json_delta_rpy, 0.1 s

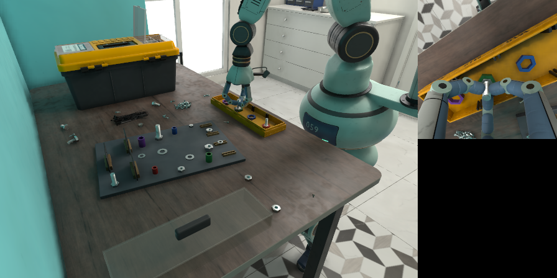R 250 -196 29, 1 -1 -100, 87 50 1, 7, tips 0 -13 132, 9 6 132, -9 6 131. Base. Camera 835 505 453, -46 -71 -53, -83 55 -1

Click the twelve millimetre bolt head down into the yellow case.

{"arm": {"position": {"x": 0.4, "y": 0.0, "z": -3.6}, "grip": 0.00}}
